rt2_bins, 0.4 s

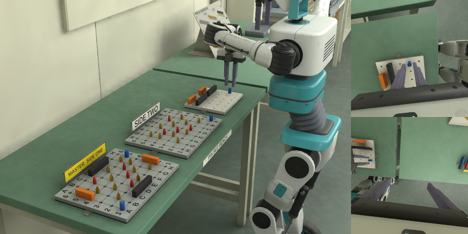R 360 -423 279, 0 0 -100, 0 -100 0, 128. L 397 -125 51, 0 0 -100, -100 -6 0, 25. Base. Camera -422 1834 856, 45 -79 -42, -87 -50 -1

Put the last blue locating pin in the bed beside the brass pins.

0 128 128 128 128 128 128 0 128 127 105 128 128 128 204 128 128 128
